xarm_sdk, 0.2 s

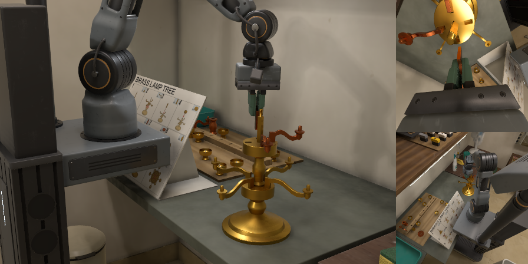R 292 -306 272, 0 1 -100, -86 51 1, 6. Base. Camera -419 -1150 533, 53 80 -28, 84 -55 1
arm.set_servo_cartesian([291.8, -305.7, 272.4, 179.5, 0.5, -120.6])
arm.set_gripper_position(52)
base.move(0.0, 0.0, 0.0)

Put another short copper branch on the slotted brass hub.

arm.set_servo_cartesian([288.6, -315.8, 266.3, 179.7, 0.1, -120.7])
arm.set_gripper_position(0)
